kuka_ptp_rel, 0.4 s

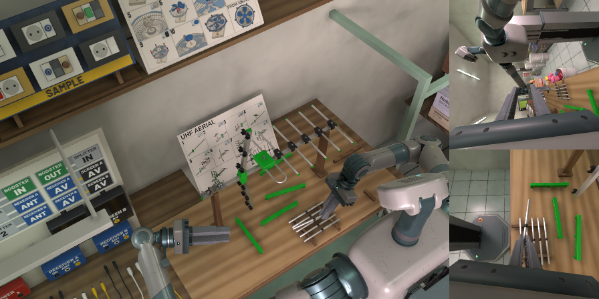R joints 52 42 -65 139 -113 84 8, 405 -76 128, 4 41 -91, 98 -18 -3, 7. L joints 30 57 -9 95 150 -107 -154, 422 337 363, -43 -89 -14, 0 15 -99, 34. Torso joints 753. Base. Camera -243 660 1666, 57 -30 -77, -53 -85 -6

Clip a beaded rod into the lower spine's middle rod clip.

R: PTP_REL {A1 10.87, A2 -12.63, A3 -3.49, A4 -1.77, A5 -0.70, A6 12.33, A7 25.58}
R: GRIP(0.4)
L: PTP_REL {A1 -0.02, A2 0.05, A3 0.04, A4 0.12, A5 0.05, A6 0.07, A7 0.05}
